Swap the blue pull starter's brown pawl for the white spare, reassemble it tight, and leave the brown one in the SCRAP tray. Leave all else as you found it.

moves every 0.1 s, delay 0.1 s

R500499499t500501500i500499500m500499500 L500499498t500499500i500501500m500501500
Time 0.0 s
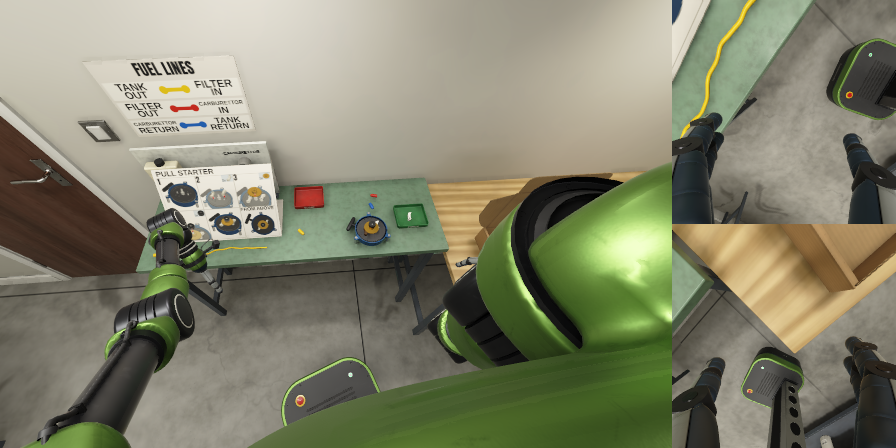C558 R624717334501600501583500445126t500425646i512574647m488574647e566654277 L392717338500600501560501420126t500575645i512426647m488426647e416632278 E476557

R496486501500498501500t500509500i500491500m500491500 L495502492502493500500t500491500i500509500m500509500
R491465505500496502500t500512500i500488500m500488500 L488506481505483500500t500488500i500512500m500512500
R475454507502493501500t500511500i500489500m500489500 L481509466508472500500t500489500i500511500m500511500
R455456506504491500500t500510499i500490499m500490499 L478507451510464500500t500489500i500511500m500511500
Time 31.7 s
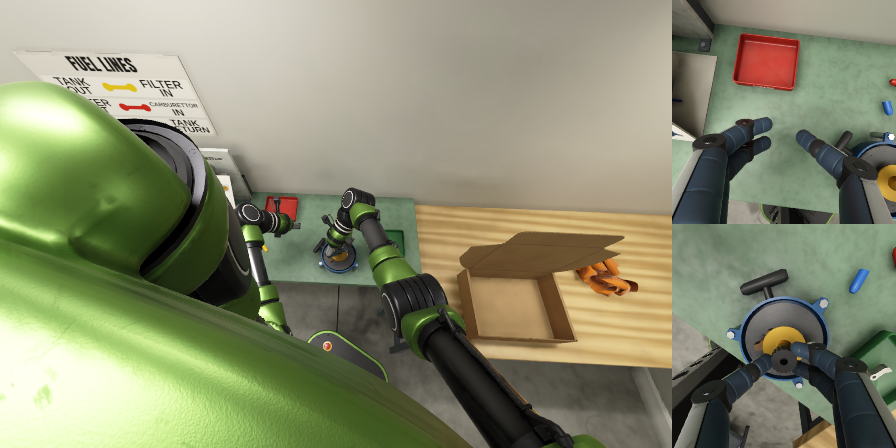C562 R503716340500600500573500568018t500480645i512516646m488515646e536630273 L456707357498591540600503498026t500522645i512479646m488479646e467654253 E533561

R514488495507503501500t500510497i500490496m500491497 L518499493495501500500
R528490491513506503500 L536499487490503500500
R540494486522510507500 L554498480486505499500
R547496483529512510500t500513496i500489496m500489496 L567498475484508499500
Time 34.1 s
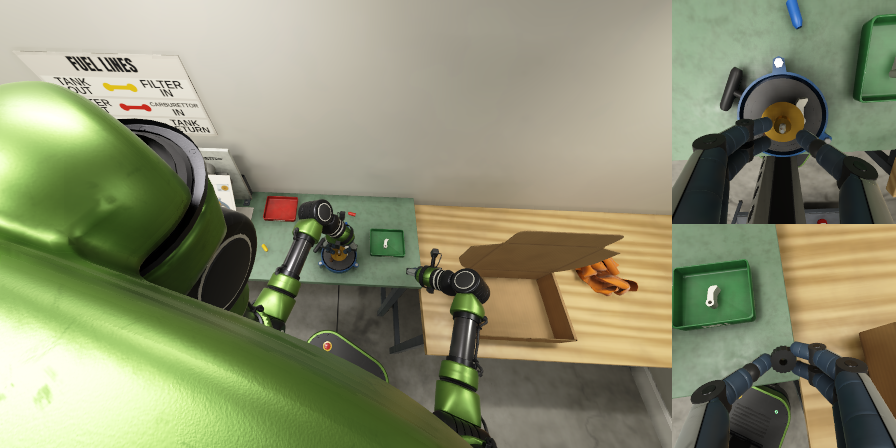C562 R573720321509588546599496488018t500479645i512515646m488514646e553656215 L504719340500600500598500478026t500522645i512479646m488479646e457655263 E533561

L499512500
hold
hold
hold
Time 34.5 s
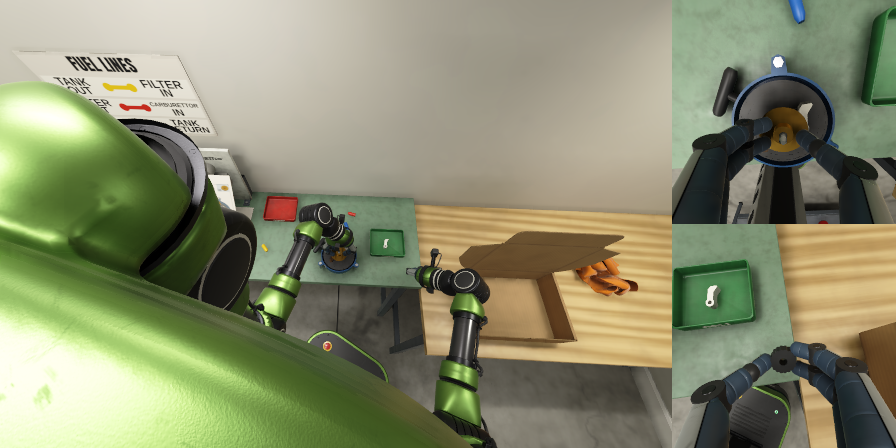C562 R573720321509588546599496488018t500479645i512515646m488514646e553656214 L503722340500600500598500478026t500522645i512479646m488479646e457655263 E533561

R500500499
hold
Lt500496500i500504500m500504500
hold
Lt500496500i500504500m500504500
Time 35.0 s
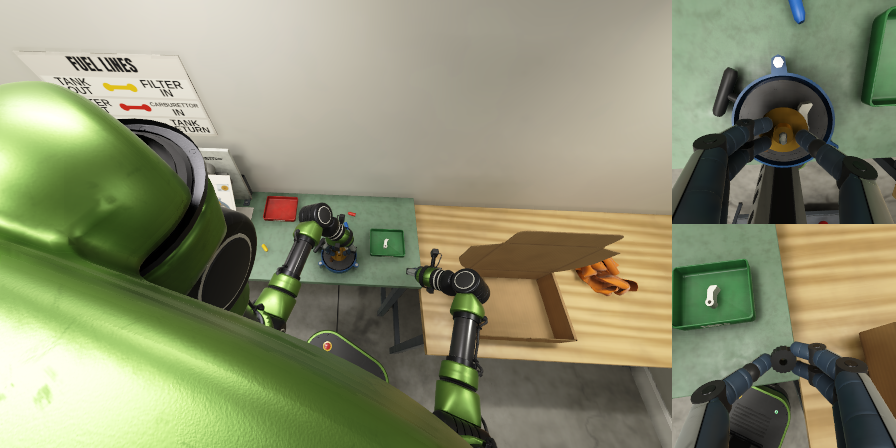C562 R573721321509588546599496488018t500479645i512515646m488514646e553656215 L503722340500600500598500478021t500519645i512481646m488481646e457655264 E533561

Lt500496500i500504500m500504500
Lt500496500i500504500m500504500
Lt500501500i500504500m500504500
Li500504500m500504500
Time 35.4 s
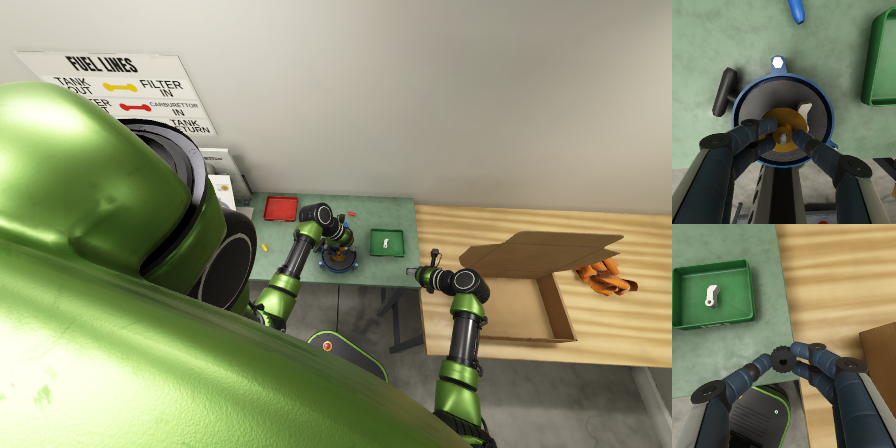C562 R573721321509588546599496488018t500479645i512515646m488514646e553656215 L503722340500600500598500478015t500517645i512485646m488485646e457655264 E533561

Lt500499500i500499500m500499500
Lt500493498i500503499m500503499
Lt500486495i500507497m500507497
Lt500482492i500512495m500512495
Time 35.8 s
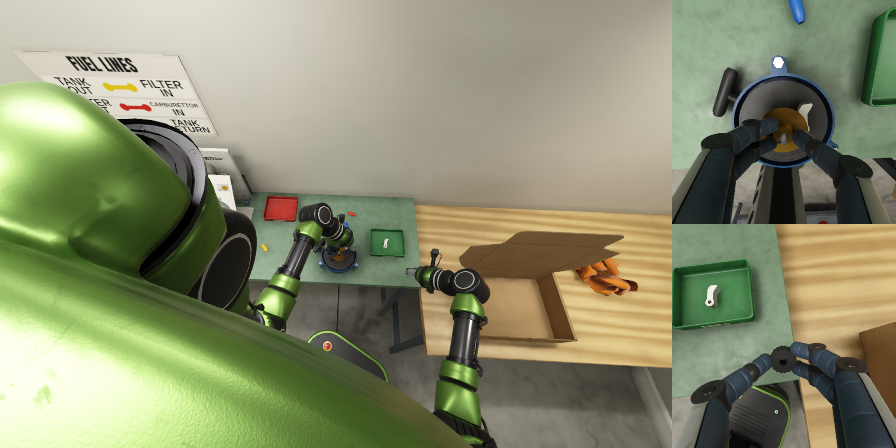C562 R573721321509588546599496488018t500479645i512515646m488514646e553656215 L503722340500600500598500478012t500515645i512486646m488486646e457655264 E533561

Lt500485493
Lt500486494
Lm500512496
hold
hold
